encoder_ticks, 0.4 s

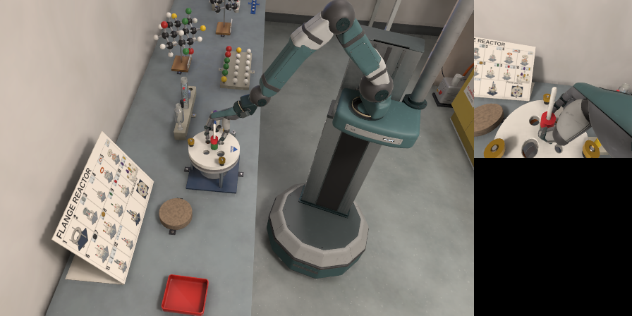R joints 62 33 118 -19 44, 367 -502 192, 51 -8 -85, -10 -99 3, 21, tips 16 22 125, 16 71 125, 6 44 71. Torso joints 700. Base. Camera 1262 -127 1173, -64 -20 -74, -35 93 5
2752,2420,3387,1833,2547,21,16,22,125,16,71,125,6,44,71,700,0,0,2048

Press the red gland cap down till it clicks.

2752,2390,3388,1862,2547,20,15,23,125,16,71,125,6,44,73,700,0,0,2048
